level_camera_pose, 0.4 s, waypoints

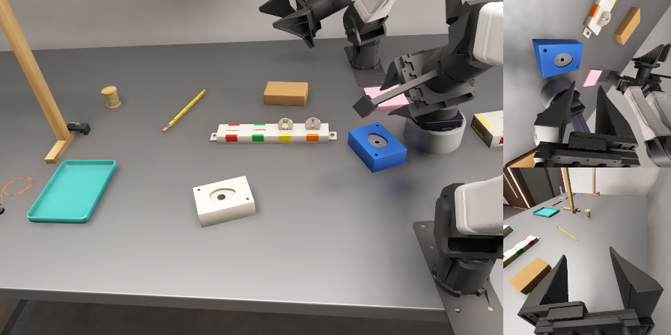R 7 388 972, -91 25 -33, -37 -14 92, 75. L 189 395 595, -11 73 67, -23 -68 70, 40. Camera 513, -6 66 75, 100 9 0
R502597493409525467463486592075 L547599399489573567477432570040

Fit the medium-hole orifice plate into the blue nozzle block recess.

L547597397489576565477435572040
